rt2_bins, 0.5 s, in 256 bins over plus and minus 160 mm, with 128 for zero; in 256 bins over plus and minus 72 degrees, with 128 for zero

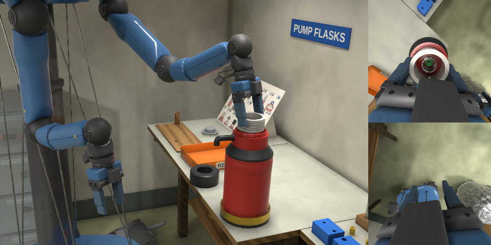R 412 -303 115, 17 -3 -99, -15 -99 0, 60. L 717 19 331, 25 -7 -97, -26 -97 0, 85. Base. Camera 1055 -1155 735, -41 85 -33, 90 44 2

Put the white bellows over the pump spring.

0 128 128 128 128 128 128 93 128 128 119 128 128 128 40 128 128 128
